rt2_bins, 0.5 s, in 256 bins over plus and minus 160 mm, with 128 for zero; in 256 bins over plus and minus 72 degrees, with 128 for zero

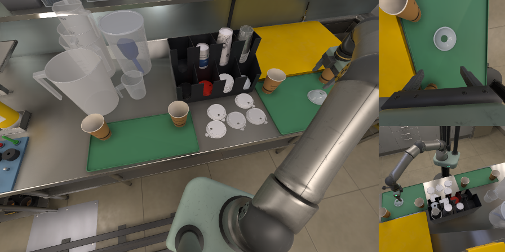R 718 -196 154, 12 -3 -99, -88 -47 -9, 92. Base. Head 20 60. Camera -5 173 671, 47 17 -87, 35 -94 0

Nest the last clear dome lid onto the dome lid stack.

0 152 68 79 126 128 126 42 128 128 128 128 128
